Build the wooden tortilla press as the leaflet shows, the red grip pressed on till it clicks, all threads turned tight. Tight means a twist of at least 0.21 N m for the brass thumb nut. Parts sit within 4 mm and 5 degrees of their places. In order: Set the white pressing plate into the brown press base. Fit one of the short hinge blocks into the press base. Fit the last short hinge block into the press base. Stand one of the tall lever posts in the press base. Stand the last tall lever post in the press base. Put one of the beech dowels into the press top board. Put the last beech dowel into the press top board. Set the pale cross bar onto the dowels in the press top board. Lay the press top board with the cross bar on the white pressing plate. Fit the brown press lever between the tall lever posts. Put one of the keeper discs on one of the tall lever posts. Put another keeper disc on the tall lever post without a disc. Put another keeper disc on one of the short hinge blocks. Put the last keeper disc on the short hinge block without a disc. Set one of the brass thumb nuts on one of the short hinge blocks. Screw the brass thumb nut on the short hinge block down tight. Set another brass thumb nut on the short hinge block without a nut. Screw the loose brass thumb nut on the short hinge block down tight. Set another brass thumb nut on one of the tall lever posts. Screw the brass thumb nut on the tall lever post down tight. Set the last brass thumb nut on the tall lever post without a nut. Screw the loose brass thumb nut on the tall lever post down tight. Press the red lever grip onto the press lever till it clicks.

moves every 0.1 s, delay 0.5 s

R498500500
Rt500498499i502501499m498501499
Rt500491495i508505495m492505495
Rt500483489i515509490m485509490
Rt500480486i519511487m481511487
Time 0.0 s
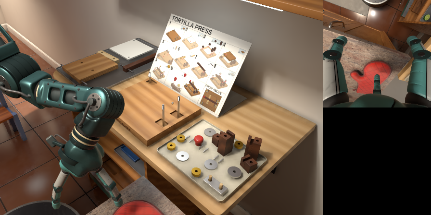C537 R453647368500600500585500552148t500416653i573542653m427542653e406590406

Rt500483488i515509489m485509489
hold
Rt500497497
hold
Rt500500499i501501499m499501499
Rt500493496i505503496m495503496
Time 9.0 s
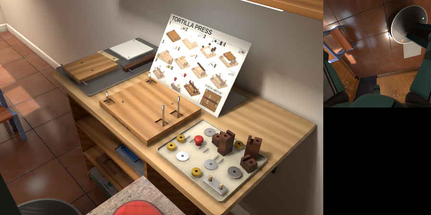C537 R295631540499600499492499400148t500384632i599557634m401557634e326605470

B557500499
B548500499
B537500499
B523500500
B509500499
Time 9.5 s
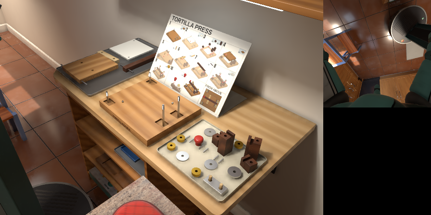C537 R299631568500600499492499400148t500384632i599557634m401557634e329605499

B501500495
B498500486
B499500476
B500500467
B501500458
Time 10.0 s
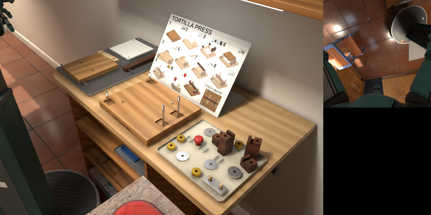C537 R302633593499600497492497400148t500384632i599557634m401557634e332604523

R502500502 B500500450
B500500443
R500498496 B500500436
B500500430
R501501502 B500500425
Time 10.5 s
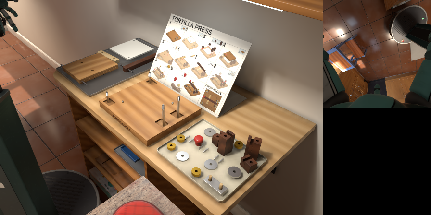C537 R310632593500600499484498401148t500384632i599557634m401557634e335604524

B500500422
B500500418
B500500414
B500500413
B500500414
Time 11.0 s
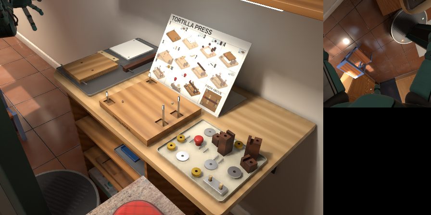C537 R337632598499600499463499407148t500384632i599557634m401557634e345604526

R500500500 B500500414
B499500414
B498500417
R498496489 B499500423
B500500428
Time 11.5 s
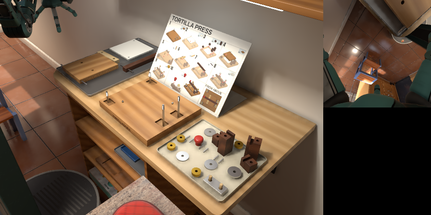C537 R374632595499600499437498422148t500384632i599557634m401557634e360604524

B501500435
B501500441
R501504509 B501500448
B501500456
B500500465
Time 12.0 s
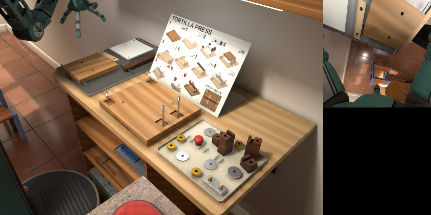C537 R407631580499600500417499444148t500384632i599557634m401557634e373604517

R498497494 B500500473
B500500482
R499501504
R500502505
hold
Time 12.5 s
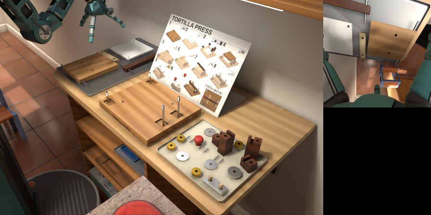C537 R427633570498600499408498461148t500384632i599557634m401557634e382604512

hold
hold
hold
hold
hold
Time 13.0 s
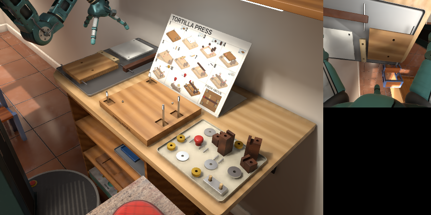C537 R431633566498600499406498465148t500384632i599557634m401557634e383604509

hold
hold
hold
hold
hold
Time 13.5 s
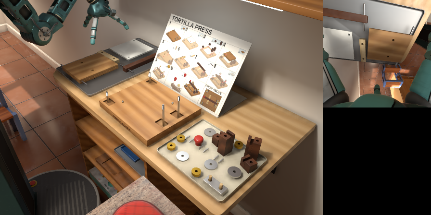C537 R431632565498600500406498465148t500384632i599557634m401557634e383604510

hold
hold
hold
hold
hold
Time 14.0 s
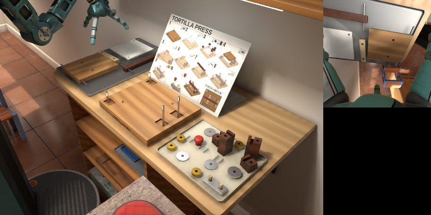C537 R431632565498600500406498465148t500384632i599557634m401557634e383604510

R497490498501497499500
R493480497502494499500
R488469496503491498500
R486462494503489498500
R485458493504488497500
R486458494504487498500
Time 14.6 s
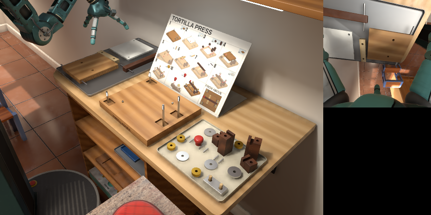C537 R431632565498600500406498465148t500384632i599557634m401557634e383604510

R487463495503488498500
R490469496503491499500
R492477497502493499500
R494483498501495499500
R496491498
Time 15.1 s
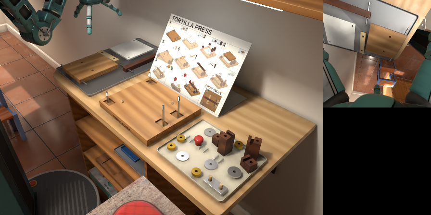C537 R425616563502600506413505451148t500384632i599557634m401557634e383604510

R499496499
R500500500500500501500
hold
hold
hold
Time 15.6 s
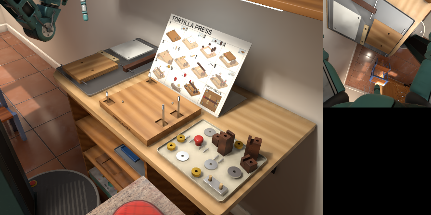C537 R420602561504599511422510438148t500384632i599557634m401557634e385602514

hold
R501499500
R502499500
hold
hold
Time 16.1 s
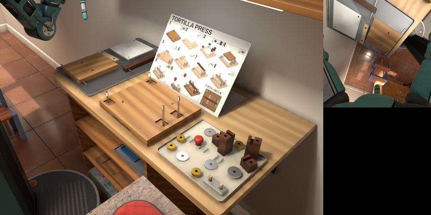C537 R419601561504599511423510437148t500384632i599557634m401557634e386602515

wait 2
R500502500
R500506500e500507500
R500512500e500513501
R500517500e501518502
R500521500e500521500
R500525500e498524498
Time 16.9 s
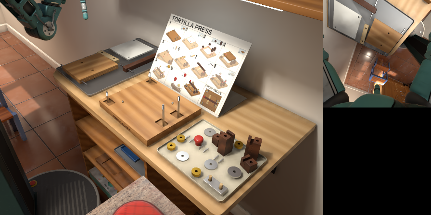C537 R420601561504599511423510437148t500384632i599557634m401557634e386601515

R500527500e497524496
R500525500e498523497
R500522500e499521499
R500521500e500521500
R500520500e500521501
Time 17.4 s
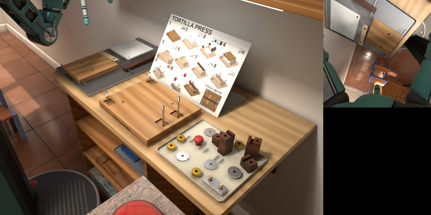C537 R420608561504599511423510437148t500384632i599557634m401557634e386608515

R500521500e500521500
R500520500e500521500
R500520500e500521500
R500521500e500521500
R500521500e500521500
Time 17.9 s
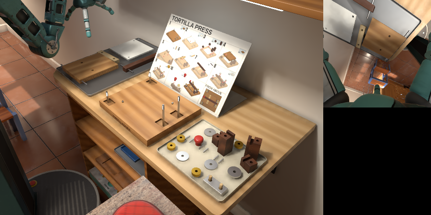C537 R420620561504599511423510437148t500384632i599557634m401557634e385620513

R500520500e500521500
R500519500e501520501
R500521500e500521500
R500522500e500522499
R500522499e500522499
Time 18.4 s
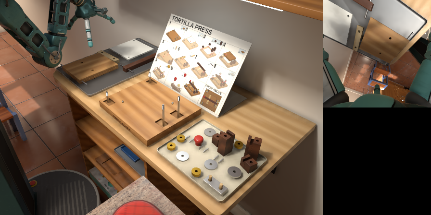C537 R420631561504599511423510437148t500384632i599557634m401557634e385631513

R500521499e500521500
R500520500e500521501
R500520500e500521501
R500521500e500521501
R500521500e500522500
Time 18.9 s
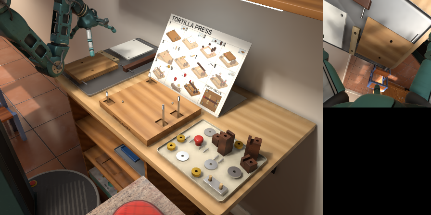C537 R420642561504599511423510437148t500384632i599557634m401557634e385642513

R500521500e500521501
R500518500e502520503
R500513500e503517505
R500508500e502511504
hold
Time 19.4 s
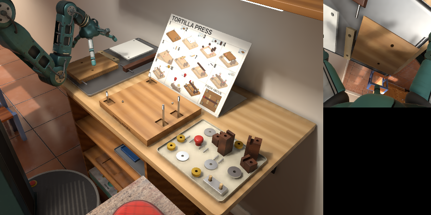C537 R420653561504599511423510437148t500384632i599557634m401557634e385653514

hold
R501501502
R507503510499499500500
R515504521
R523506531498499501500
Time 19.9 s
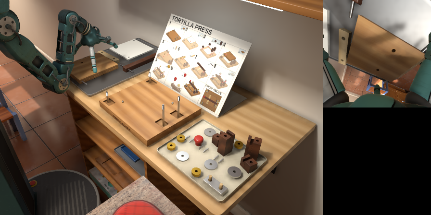C537 R420661561504599511423510438148t500384632i599557634m401557634e386662515

R527507538498499501500
R529507541498499500500
R528506540498499500500
R527506538498499500500
R526506537
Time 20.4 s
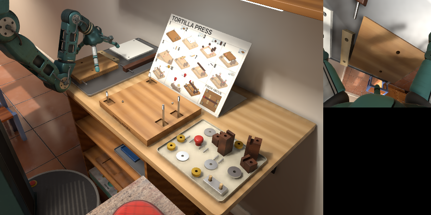C537 R423662565504599510423509437148t500384632i599557634m401557634e388661517

R524505535499500500500
R523505533499500500500
R522505531499499500500
R521505529499499500500
R519504527
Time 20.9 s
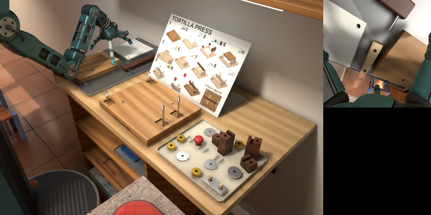C537 R437665585502600505424504435148t500384632i599557634m401557634e396651528

R517503524500499500500
R514503520
R512502516500500499500
R508502511500500499500
R505501507
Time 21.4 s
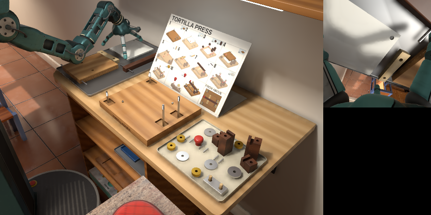C537 R449668601500600501425501434148t500384632i599557634m401557634e403638539

R502500504
R502499502
R501500501500500500500
hold
hold
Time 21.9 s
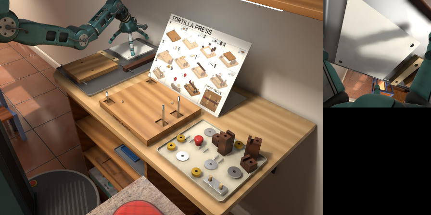C537 R456670611500600500425500433148t500384632i599557634m401557634e407626545

R500508501
R500515502500501500500
R500518502
R500515501
R500509500
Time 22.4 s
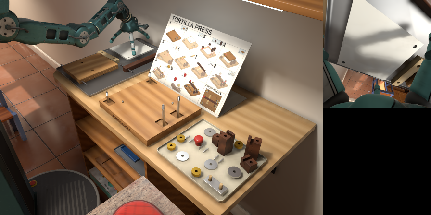C537 R457670612500600500426500433148t500384632i599557634m401557634e408624546

hold
hold
Rt500518513i493496505m507496505
Rt500519513i487493508m513493508
Rt500514509i494497504m506497504
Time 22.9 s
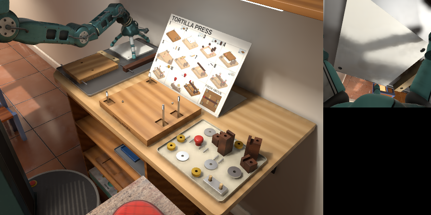C537 R457676613500600500425500434148t500384632i599557634m401557634e408624546

Rt500513506i487493509m513493509
Rt500520507i475486514m525486514
Rt500527508i464479517m536479517
Ri464479517m536479517
Ri464479516m536479516
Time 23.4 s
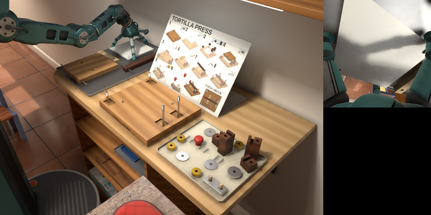C537 R457677613500600500425500434148t500400643i593554638m406554638e408625546

Rm536479516
Ri464480516
Ri463480516m537480516
hold
hold
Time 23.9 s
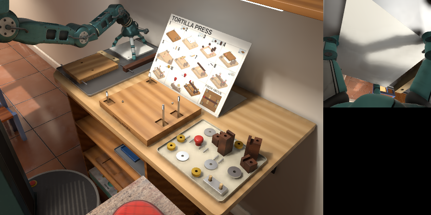C537 R457676613501600500425500434148t500411647i592553639m408553639e408624546

Ri463480516m537480516
Rt500518505i463480516m537480516
Ri463481516m538480516
Ri462481516m538481516
Ri462481516m538481516
Ri462481516m538481516
Ri462481516m538481516
Ri462481516m538481516
Ri462482516m539482516
Ri461482516m539482516
Rt500503503
Rt500504504i478488512m522488512
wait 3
R499504499t500505503
R499504499500500501500i484490510m516490510
hold
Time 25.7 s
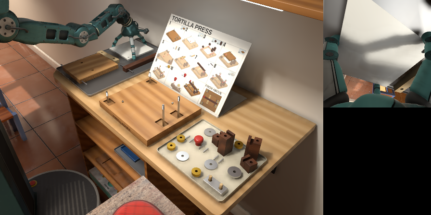C537 R457676613500600500425500434148t500409648i592553639m408553639e408624546

hold
hold
R499499499
R499493499
R499489500
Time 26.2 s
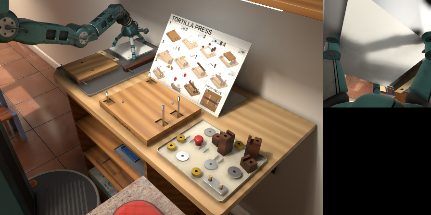C537 R457676613500600501425501434148t500408649i592553639m408553639e408625546

R500487500
R500490500
hold
R500498500
hold
R500498500
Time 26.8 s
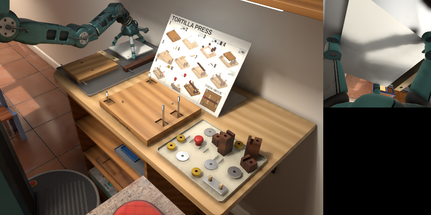C537 R457674613500600500425500434148t500409649i592553639m408553639e408625546

R498491501501500500500
R494484504502499501500
R485480512506497503500
R477480520509496505500
R472480525511495506500
